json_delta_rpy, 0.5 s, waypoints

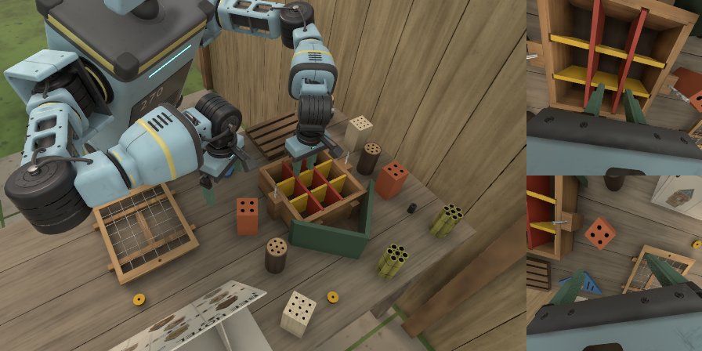R 437 -183 1000, 0 0 -100, 0 -100 0, 110. L 561 15 926, -1 0 -100, -50 -86 0, 34. Base. Camera 749 -591 1651, -29 56 -77, 88 48 2

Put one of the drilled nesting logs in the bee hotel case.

{"right": {"position": {"x": 0.0, "y": 0.4, "z": 0.1}, "rotation": {"roll": -0.1, "pitch": 0.0, "yaw": 0.0}}, "left": {"position": {"x": -23.0, "y": 119.2, "z": 9.7}, "rotation": {"roll": 0.2, "pitch": 0.2, "yaw": 0.9}, "grip": 0.44}, "base": {"forward": 0.1, "left": 0.1, "turn_left": 0.0}}
